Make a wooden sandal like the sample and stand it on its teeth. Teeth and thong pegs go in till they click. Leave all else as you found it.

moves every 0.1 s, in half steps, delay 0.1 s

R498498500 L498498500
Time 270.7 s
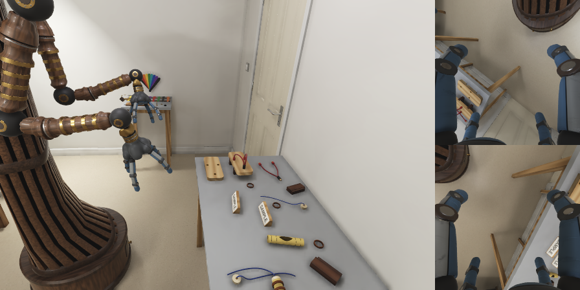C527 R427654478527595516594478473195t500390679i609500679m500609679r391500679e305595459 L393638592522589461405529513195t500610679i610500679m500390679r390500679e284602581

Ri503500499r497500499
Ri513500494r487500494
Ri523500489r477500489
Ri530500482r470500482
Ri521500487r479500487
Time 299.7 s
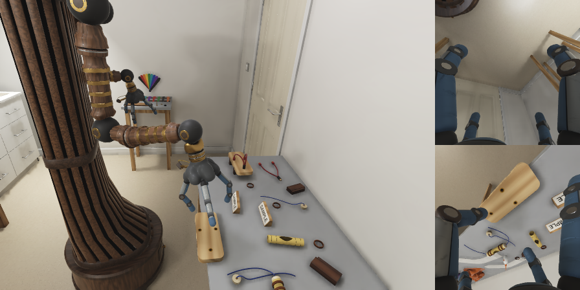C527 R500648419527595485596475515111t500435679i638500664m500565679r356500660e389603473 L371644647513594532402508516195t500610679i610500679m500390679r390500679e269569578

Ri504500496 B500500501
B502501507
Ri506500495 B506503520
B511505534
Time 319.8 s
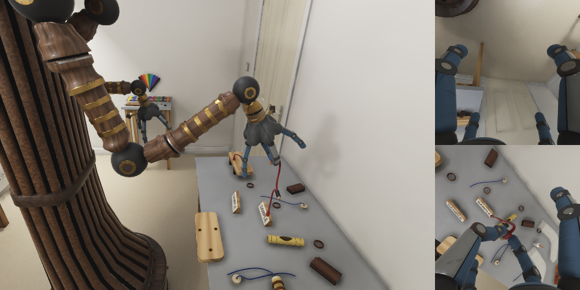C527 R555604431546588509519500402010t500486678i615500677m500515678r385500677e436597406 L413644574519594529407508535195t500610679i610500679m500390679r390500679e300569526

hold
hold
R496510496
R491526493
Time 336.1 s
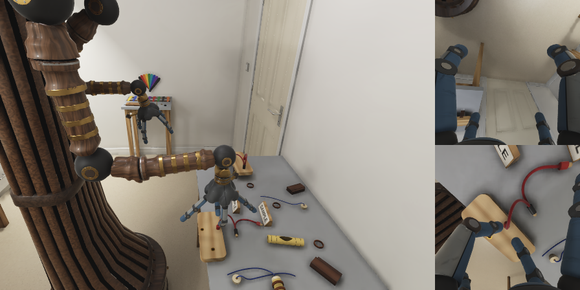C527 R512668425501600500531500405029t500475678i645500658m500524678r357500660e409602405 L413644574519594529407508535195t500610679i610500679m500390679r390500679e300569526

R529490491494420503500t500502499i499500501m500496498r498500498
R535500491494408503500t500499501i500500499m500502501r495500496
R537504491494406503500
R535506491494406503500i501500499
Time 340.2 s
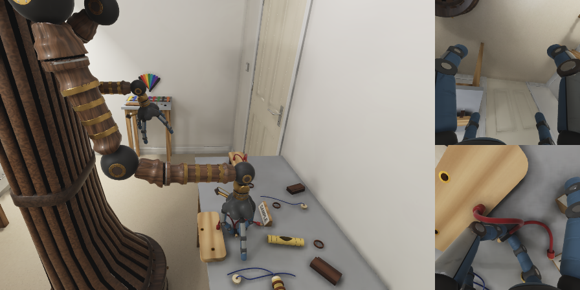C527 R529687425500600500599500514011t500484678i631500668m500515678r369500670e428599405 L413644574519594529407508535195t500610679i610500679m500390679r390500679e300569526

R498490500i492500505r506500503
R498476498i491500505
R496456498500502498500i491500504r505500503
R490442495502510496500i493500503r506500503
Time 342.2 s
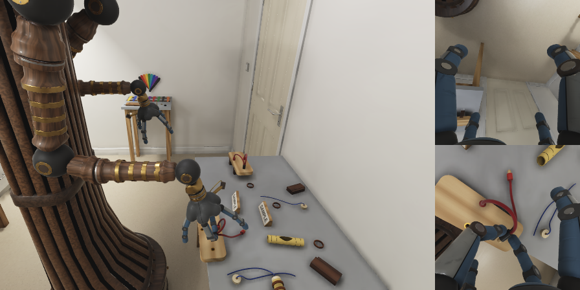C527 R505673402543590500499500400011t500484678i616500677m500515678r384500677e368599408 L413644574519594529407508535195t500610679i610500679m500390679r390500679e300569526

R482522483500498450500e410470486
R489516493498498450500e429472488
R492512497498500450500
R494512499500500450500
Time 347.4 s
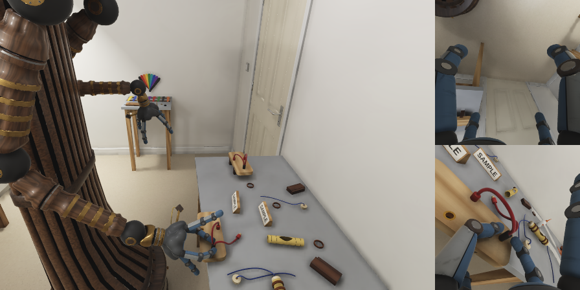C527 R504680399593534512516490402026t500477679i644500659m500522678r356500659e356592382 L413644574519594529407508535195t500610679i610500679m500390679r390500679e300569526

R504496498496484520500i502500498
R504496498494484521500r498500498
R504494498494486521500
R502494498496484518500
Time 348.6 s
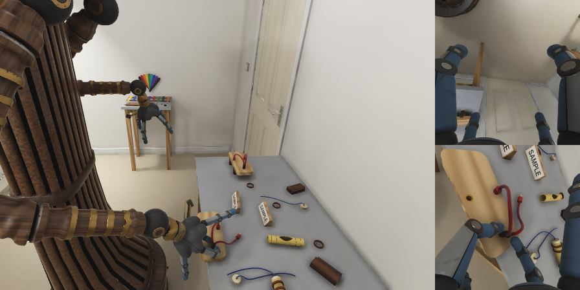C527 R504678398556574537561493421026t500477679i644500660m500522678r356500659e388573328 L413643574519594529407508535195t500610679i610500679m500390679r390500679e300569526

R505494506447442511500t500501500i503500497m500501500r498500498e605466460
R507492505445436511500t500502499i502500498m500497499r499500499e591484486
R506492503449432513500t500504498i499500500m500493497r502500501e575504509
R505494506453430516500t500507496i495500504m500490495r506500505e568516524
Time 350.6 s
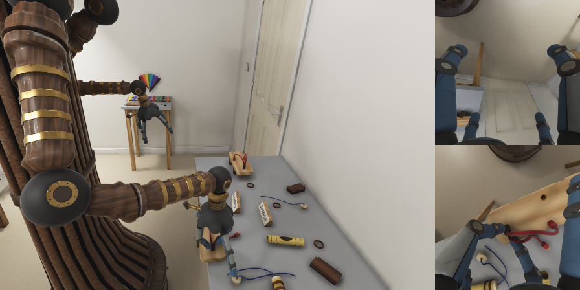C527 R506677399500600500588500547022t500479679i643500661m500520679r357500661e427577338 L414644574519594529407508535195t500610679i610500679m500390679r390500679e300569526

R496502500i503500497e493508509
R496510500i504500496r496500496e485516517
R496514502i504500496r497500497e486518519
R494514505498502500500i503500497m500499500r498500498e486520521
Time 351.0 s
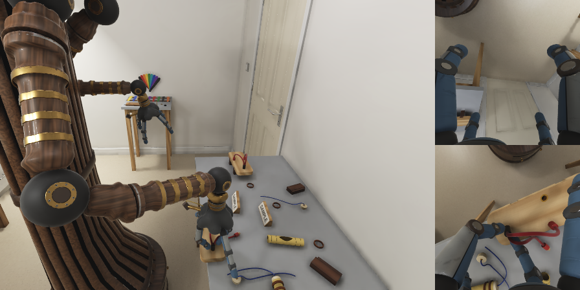C527 R505678399500600500588500547022t500479679i643500660m500521679r356500659e424580340 L414644574519594529407508535195t500610679i610500679m500390679r390500679e300569526

R496510500t500505500m500495500e489514515
Re495506507
Rt500505500m500494500
Rt500505500m500499500
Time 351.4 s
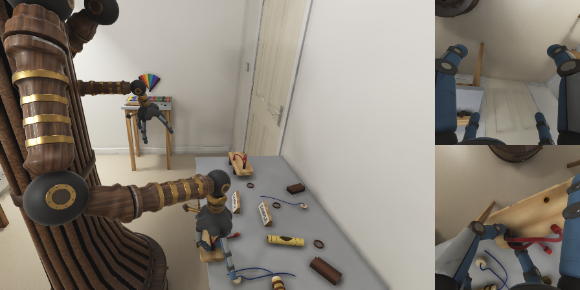C527 R505680399500600500589501546014t500483679i642500661m500517679r356500660e423582343 L414644574519594529407508535195t500610679i610500679m500390679r390500679e300569526

Rt500502499m500496498r498500498
Rt500506497i501500499m500490495r500500499
Rt500509495i497500502m500485492r504500503
Ri493500505m500485492r507500505
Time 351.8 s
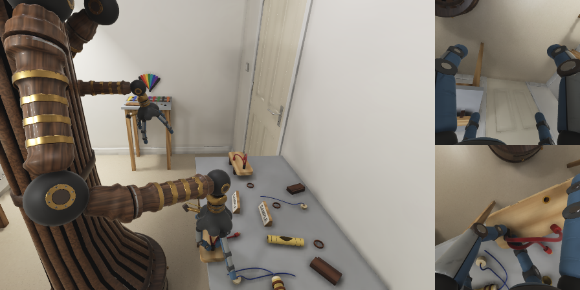C527 R505680399500600500589500546011t500485679i641500662m500516679r359500662e423582343 L414644574519594529407508535195t500610679i610500679m500390679r390500679e300569526

R498498502500512500500i493500505r506500505
R498498502500530500500i496500503r504500503
R498500500500554500500m500486493
R498500500500574500500i501500499r502500501e458536550
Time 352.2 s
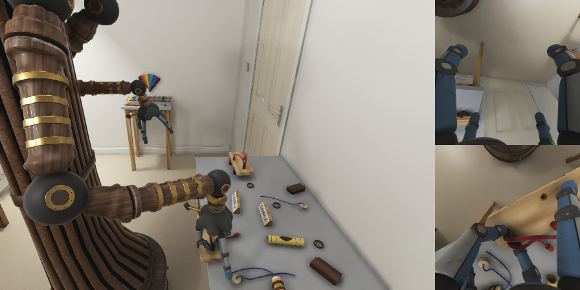C527 R505680399499600500595501531010t500485679i629500671m500515679r369500669e419586347 L414644574519594529407508535195t500610679i610500679m500390679r390500679e300569526

R498498502500586498500
R498498502498588498500r502500501e458538566
R498498500498588500500i503500498r504500502
R498500500500586500500r505500503e468532571
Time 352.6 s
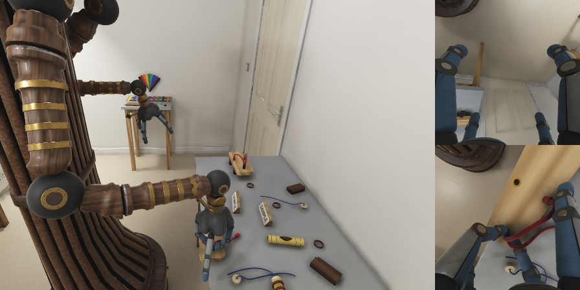C527 R505680399500600500594500466010t500485679i625500674m500515679r371500671e409594362 L413644574519594529407508535195t500610679i610500679m500390679r390500679e300569526

R498500502500586500500r505500503
R498498500498588500500r505500503e478524568
R500498500498588500500
R498498502498586500500e487514557
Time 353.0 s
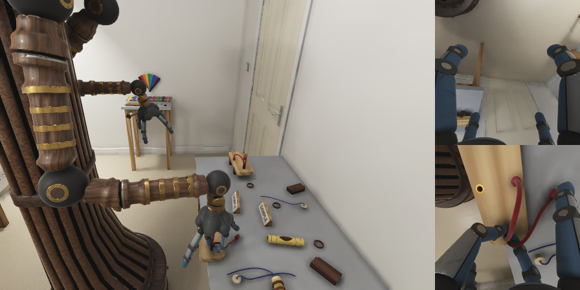C527 R505680399500600501551501414010t500485679i626500673m500515679r377500675e404600377 L414644574519594529407508535195t500610679i610500679m500390679r390500679e300569526

R498498502498576500500
R500500500500558500500m500487493
R500500498500534500500t500504498i501500499m500494497
R498498500498512500500t500499500i501500500m500501500
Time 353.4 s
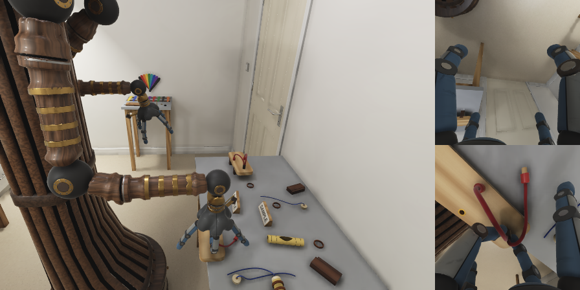C527 R505680399500600501502501400011t500485679i626500673m500515679r379500675e403601385 L413644574519594529407508535195t500610679i610500679m500390679r390500679e300569526

hold
Rt500499500i502500499m500501500
Rt500498500m500502500
Rt500497499i501500500m500503499r498500499
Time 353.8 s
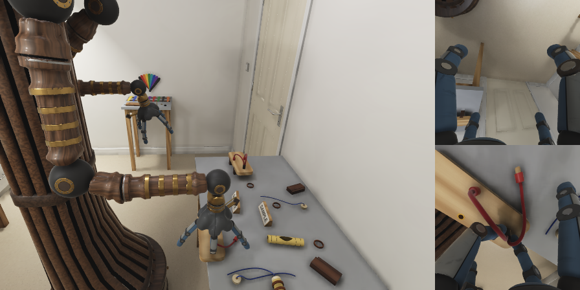C527 R505680399500600500499500400015t500483680i627500673m501517680r379500675e403601385 L413644574519594529407508535195t500610679i610500679m500390679r390500679e300569526

Rt500496499i509500494m500504499r488500492
Ri513500491r482500488
Ri510500493m500501500r482500487
Ri506500495r488500490
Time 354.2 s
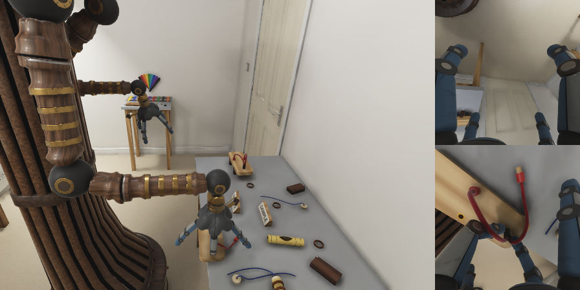C527 R505680399500600500499500400022t500479679i636500666m501521679r365500666e403601385 L413644574519594529407508535195t500610679i610500679m500390679r390500679e300569526

R498496500500494500500i505500495r493500494
R498490500500484500500i508500493r496500496e501498484
R498486500500466500500r497500498e502496474
R500484500502442500500e505494467
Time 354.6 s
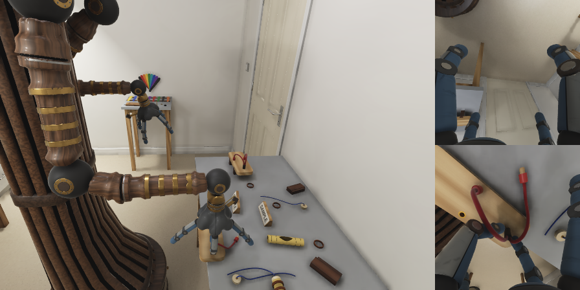C527 R505679399500600500509500400022t500479679i643500660m501521679r355500658e403601382 L414644574519594529407508535195t500610679i610500679m500390679r390500679e300569526

R500488500502432500500e507492463
R500494498500440500500e509490463
R498496500500460500500
hold
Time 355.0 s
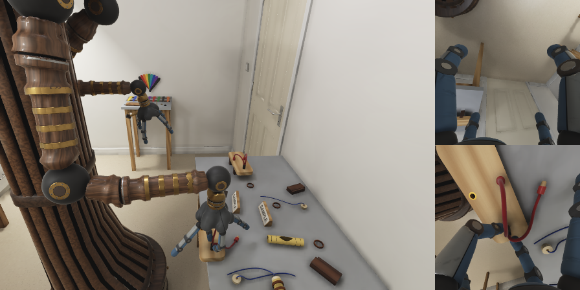C527 R505677399500600500552500415022t500479679i645500658m501521679r354500658e405599375 L413644574519594529407508535195t500610679i610500679m500390679r390500679e300569526

R498498500500498500500
hold
hold
hold
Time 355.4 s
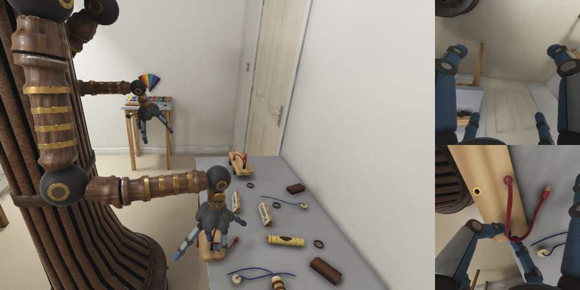C527 R505676400500600500555500417022t500479679i645500658m501521679r354500658e405599374 L413644574519594529407508535195t500610679i610500679m500390679r390500679e300569526

hold
hold
hold
R496500500500480500500
R496498500500456500500
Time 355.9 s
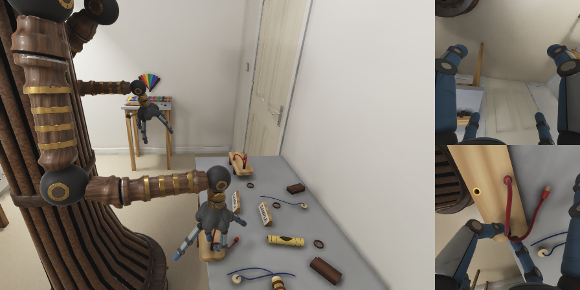C527 R505677400499600500560500420022t500479679i645500658m501521679r354500658e405598373 L413644574519594529407508535195t500610679i610500679m500390679r390500679e300569526

R498498500502436500500e515482444
R498500500502422500500
R498500498502418500500e528470427
R498498500502420500500
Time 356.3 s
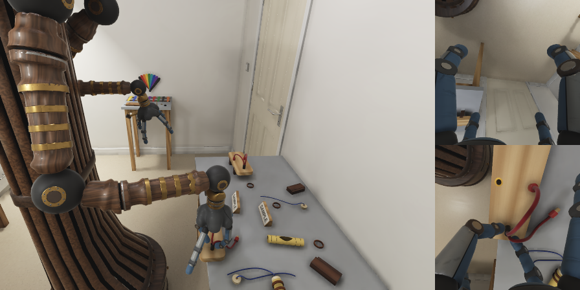C527 R504677400500600500594500465022t500479679i645500658m501521679r354500658e410593360 L414644574519594529407508535195t500610679i610500679m500390679r390500679e300569526

R498498500502432500500
R498498500502450500500t500502500m499497500e522474458
R498498500500474498500t500504500m499495500
R498498500500492500500t500504500m500495500
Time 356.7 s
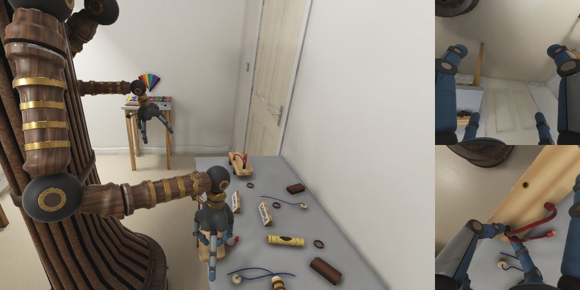C527 R504676399500600500600500503018t500481679i645500658m500518679r354500658e415588350 L414644574519594529407508535195t500610679i610500679m500390679r390500679e300569526

Rt500504500m500494499
Rt500504500m500494499
Rt500505500m500494499
Rt500506500m501498499
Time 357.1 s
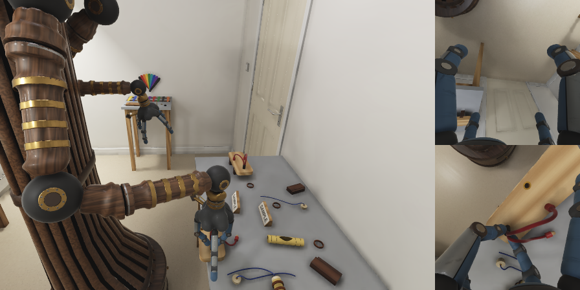C527 R505676400500600500600500504012t500484680i645500658m499516680r354500658e415588350 L414644574519594529407508535195t500610679i610500679m500390679r390500679e300569526

Rt500503499m501496498
Rt500507496i498500502m501487494r501500501
Ri495500504r503500502
R498500500500504500500t500507496r504500503
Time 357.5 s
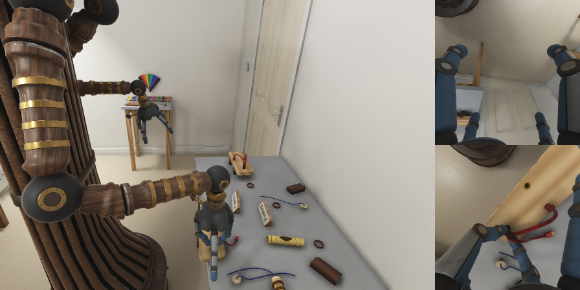C527 R504676400500600501600500504010t500486680i644500660m498515680r356500659e415588350 L413644574519594529407508535195t500610679i610500679m500390679r390500679e300569526

R498500500500520500500i496500503r503500503
R498500502500540500500i496500503r505500504
R498500500500560500500r505500504e472526547
R498500500500578498500i497500502
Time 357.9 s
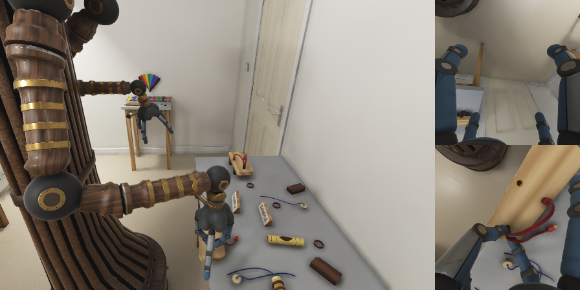C527 R504676400500600501597501475009t500486680i638500664m497514680r362500664e411592357 L414644574519594529407508535195t500610679i610500679m500390679r390500679e300569526

R498500500498586500500e468532569
R498500502498586500500
R498500500498586500500e476524568
R500500500500586500500
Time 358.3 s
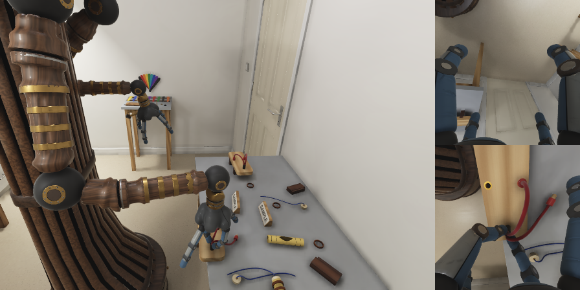C527 R504676400500600501561500421009t500486679i636500665m497514680r363500665e404598372 L413644574519594529407508535195t500610679i610500679m500390679r390500679e300569526

R500500500500582500500e487514553
R498502500498574500500
R498506500498548500500
R498512502500524500500
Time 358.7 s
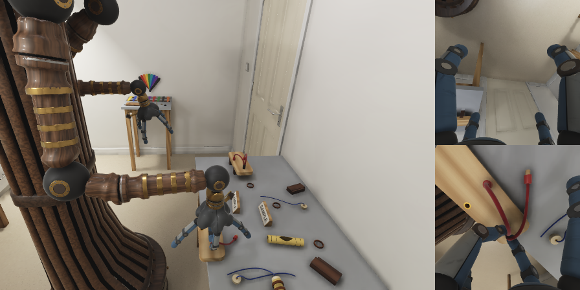C527 R504676400501600500512500401009t500486679i636500665m497514680r363500665e402601382 L413644574519594529407508535195t500610679i610500679m500390679r390500679e300569526

R498518500
R498524500
R498526500
R498524500i499500501m503487494r502500501
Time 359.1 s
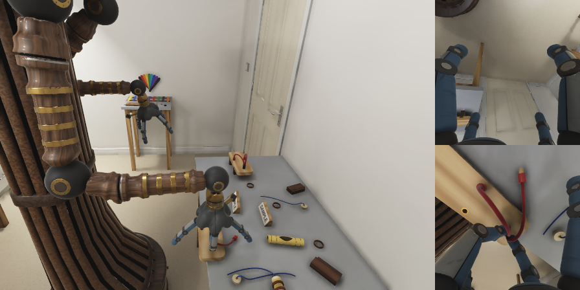C527 R504679400501600500508500400010t500486679i636500665m498516681r363500665e402601383 L413644574519594529407508535195t500610679i610500679m500390679r390500679e300569526

R500506500t500508496i498500502m502486492r503500502
R500490500m502485492
R498484500t500505497i501500499m502490494r498500499
R498480500t500499499i507500494m501498497r493500494e501498490
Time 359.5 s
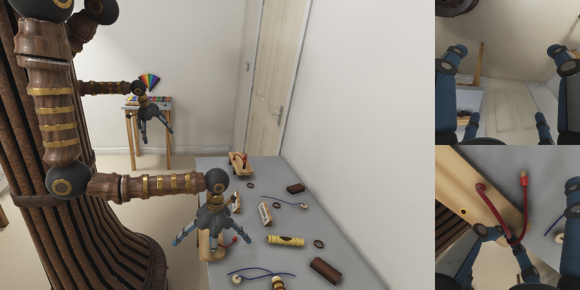C527 R504678400500600500509500400011t500485680i635500666m499515680r364500666e402601383 L414644574519594529407508535195t500610679i610500679m500390679r390500679e300569526

Rt500495499i511500491m501504498r490500492
Rm501505499
R498504498t500497500m501505500r495500496
R500510500m501502500
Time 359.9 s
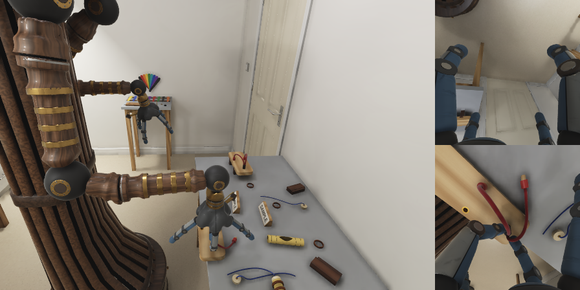C527 R504677400500600500509500400020t500480679i645500658m500520679r355500658e402601382 L413644574519594529407508535195t500610679i610500679m500390679r390500679e300569526

R500514500
R498514500t500503500m500498500
R498508500t500505500m500496500
Rt500505500m500496500
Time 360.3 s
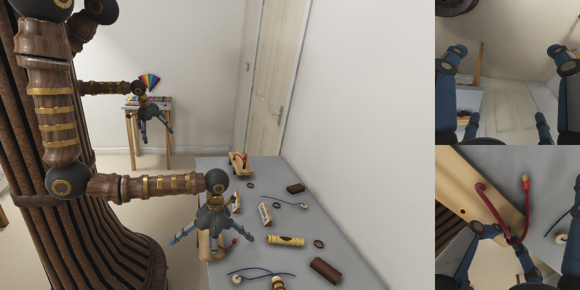C527 R504680400500600500509500400016t500483679i646500658m500519679r354500658e402601383 L413644574519594529407508535195t500610679i610500679m500390679r390500679e300569526

Rt500505500m500495500
Rt500500499m500495500
Rt500505497i499500501m500494497r501500501
Rt500512493i494500505m500485490r505500505
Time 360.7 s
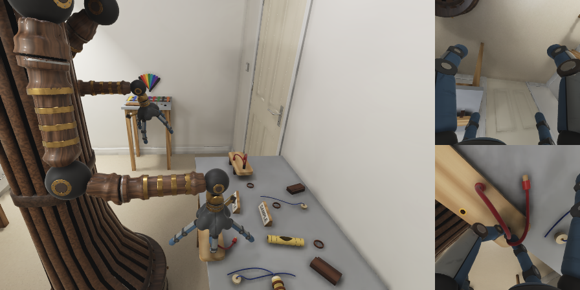C527 R504680400500600500509500400012t500484679i646500658m500516680r354500658e402601383 L413644574519594529407508535195t500610679i610500679m500390679r390500679e300569526

Rt500518489i492500506m500477484r507500506
Rt500518489i492500506m500476483r508500507
R498496500i492500506m500475484r509500507
R498494500i492500505r507500505
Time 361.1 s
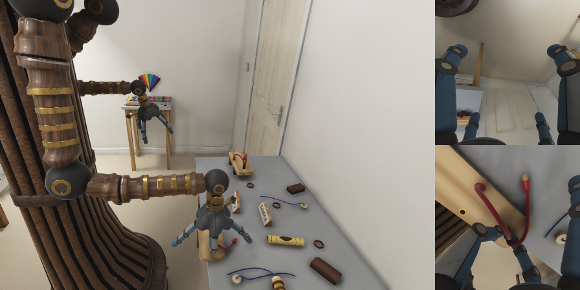C527 R504680400500600500509500400009t500486678i636500665m500515678r364500666e402601383 L414644574519594529407508535195t500610679i610500679m500390679r390500679e300569526

R498492500i492500505r506500504
R500492498i492500505
Ri492500505m500476484r504500503
R498498500i492500504r505500503
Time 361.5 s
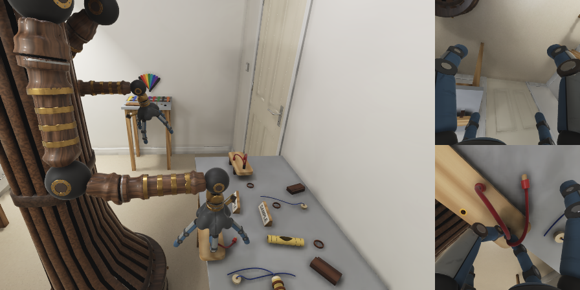C527 R504679400500600500509500400009t500486678i626500671m500515678r370500670e402601383 L413644574519594529407508535195t500610679i610500679m500390679r390500679e300569526

Ri492500504r503500502
Ri493500504
Rr501500500
R500498500
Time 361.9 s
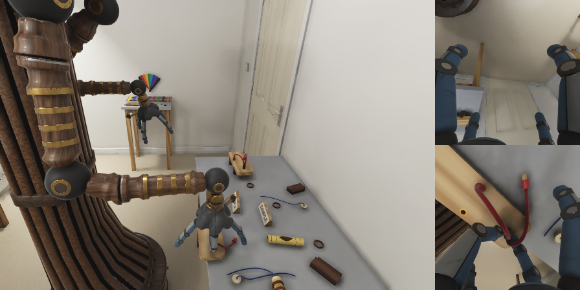C527 R504679400500600500509500400009t500486678i618500676m500515678r374500673e402601382 L413644574519594529407508535195t500610679i610500679m500390679r390500679e300569526

R504498500t500516490i498500501m500477485
R508500501t500516491m500478486r504500502
R514502503500498500500t500515491r505500503
R516504503r505500502
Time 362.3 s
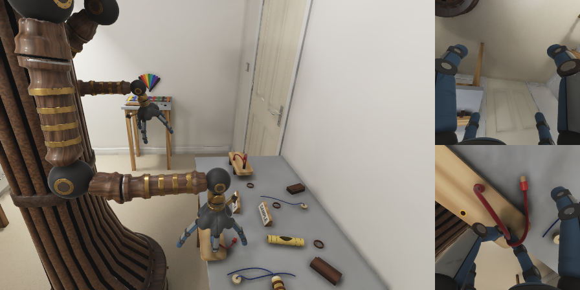C527 R506679400500600501510501400009t500486678i616500677m501515678r378500675e403601386 L413644574519594529407508535195t500610679i610500679m500390679r390500679e300569526

R512504501498498500500m499479487r503500501
R506502501t500511494m499484491r501500500
R500500500500500498500t500504498m500494497r498500500
Rt500499500m500501500
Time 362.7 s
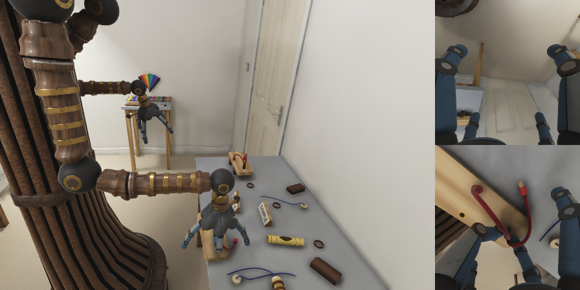C527 R508680401500600500511500401010t500485679i616500677m501516679r380500675e405602390 L414644574519594529407508535195t500610679i610500679m500390679r390500679e300569526

Rt500499500r499500500
Rt500498499m500501499
Rt500498499m500502499
Rt500494500i505500497m499505500r495500497
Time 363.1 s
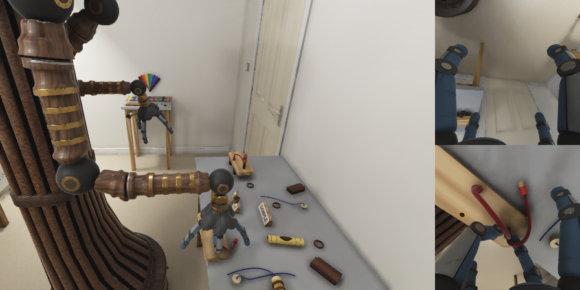C527 R508680400501600500511500401015t500483678i616500677m501518678r379500676e405602389 L413644574519594529407508535195t500610679i610500679m500390679r390500679e300569526

Rt500492500i516500491m499508500r488500492
R498500500t500493501i517500490r483500488
Ri516500490m500504501r483500488
R498498500i513500491r487500490
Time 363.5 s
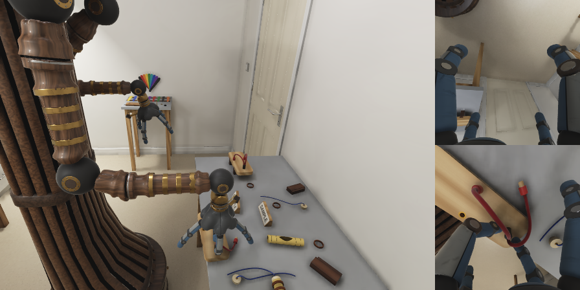C527 R508680400501600500510500401031t500475679i633500667m500525678r362500664e405602389 L413644574519594529407508535195t500610679i610500679m500390679r390500679e300569526

R500484500i510500493r493500494
R500470498500498500500i508500494r497500497e501498494
R500452500500494500500i505500496r495500496e501498488
R498442500500490500500r495500496e499500494
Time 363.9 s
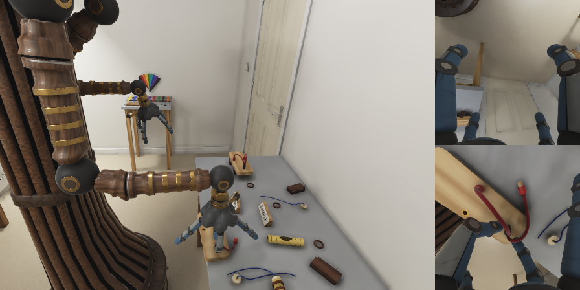C527 R508674401501600500513500401032t500474679i645500658m500526679r357500661e405602388 L414644574519594529407508535195t500610679i610500679m500390679r390500679e300569526

R498460500500492500500e499502510
Re498502522
R500498500e498502526
R500498500500500500500e498502524
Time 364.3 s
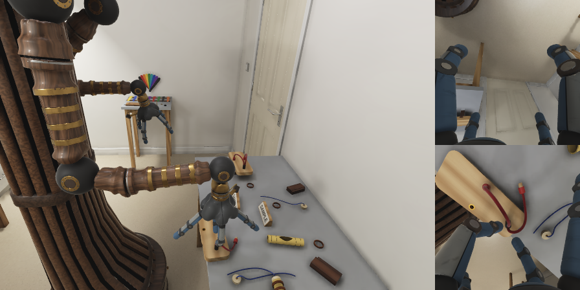C527 R508668400501600500516500401032t500474679i645500658m500526679r355500659e404602391 L413644574519594529407508535195t500610679i610500679m500390679r390500679e300569526

Re498504520
hold
Re499502516
hold
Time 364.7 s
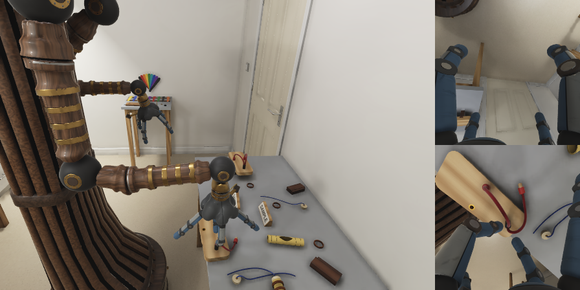C527 R508668401501600500516500401032t500474679i645500658m500526679r355500659e404603395 L414644574519594529407508535195t500610679i610500679m500390679r390500679e300569526

Re499500514
hold
Re499500510
hold
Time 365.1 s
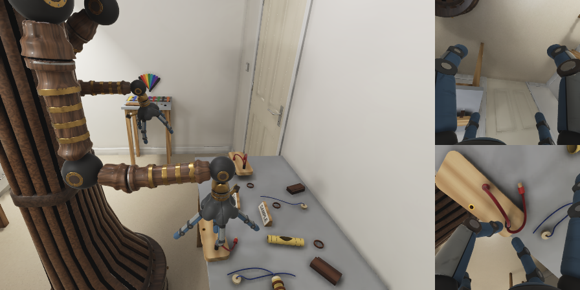C527 R508668401501600500516500401032t500474679i645500658m500526679r355500659e404603397 L413644574519594529407508535195t500610679i610500679m500390679r390500679e300569526

hold
Re501502510
hold
hold
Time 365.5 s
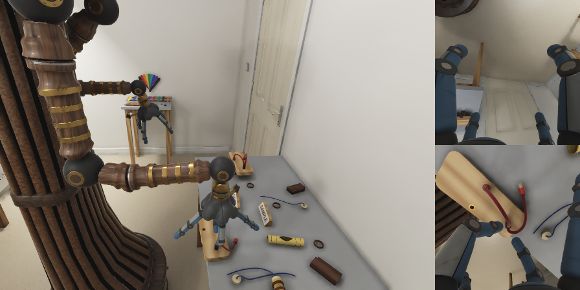C527 R508668401501600500516500401032t500474679i645500658m500526679r356500659e404603398 L414644574519594529407508535195t500610679i610500679m500390679r390500679e300569526

Re499500508
hold
hold
hold
